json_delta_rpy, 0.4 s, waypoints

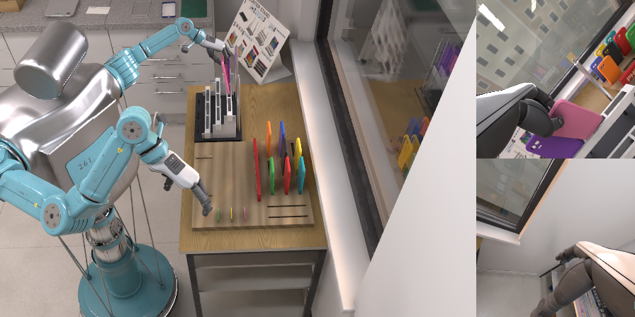R 538 -73 607, 0 0 -100, 100 0 0, 96, tips 15 -12 123, 21 106 124, 4 106 125. L 74 747 300, 15 18 -97, -87 -45 -22, 0, tips 17 -44 121, 21 -57 123, 4 -55 123. Base. Camera 989 -552 1466, -36 56 -75, 84 54 0

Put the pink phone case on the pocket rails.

{"right": {"position": {"x": 0.1, "y": 0.2, "z": 0.0}}, "left": {"position": {"x": 12.2, "y": 3.2, "z": -2.7}, "rotation": {"roll": 0.7, "pitch": 5.0, "yaw": 0.6}, "thumb": {"thumb_x": -0.3, "thumb_y": -6.0, "thumb_z": -2.4}, "index": {"index_x": 0.3, "index_y": 4.9, "index_z": -1.7}, "middle": {"middle_x": 0.5, "middle_y": 3.3, "middle_z": -1.4}}, "base": {"forward": -0.1, "left": 0.1, "turn_left": 0.0}}
